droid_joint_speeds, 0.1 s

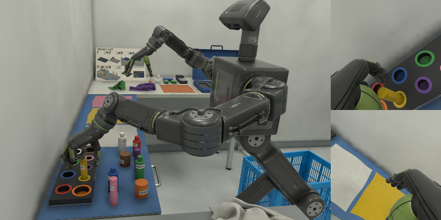R joints 46 89 -14 123 86 -86 33, 383 -379 1059, 0 0 -100, 100 0 0, 96, tips 15 -12 123, 21 106 124, 4 106 125, -13 107 122, -28 104 102. L joints 83 37 -87 91 -128 68 -119, 599 153 880, 1 0 -100, -100 0 -1, 62, tips 15 -8 124, 24 -86 125, 6 -85 125, -10 -40 66, -21 -40 59. Torso joints 354. Base. Camera 491 934 1321, -17 -93 -32, -98 17 5

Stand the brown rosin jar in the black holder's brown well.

[0.00, 0.00, 0.00, 0.00, 0.00, 0.00, 0.00, 0.00, 0.000, 0.000, 0.000, 0.000, 0.000, 0.000, 0.000, 0.000, 0.000, 0.000, 0.000, 0.000, 0.000, 0.000, 0.000, 0.06, 0.01, 0.03, 0.02, 0.06, 0.06, -0.03, 0.35, 0.000, 0.000, 0.000, 0.000, 0.000, 0.000, 0.000, 0.000, 0.000, 0.000, 0.000, 0.000, 0.000, 0.000, 0.000, 0.000, 0.000, 0.000, 0.00]
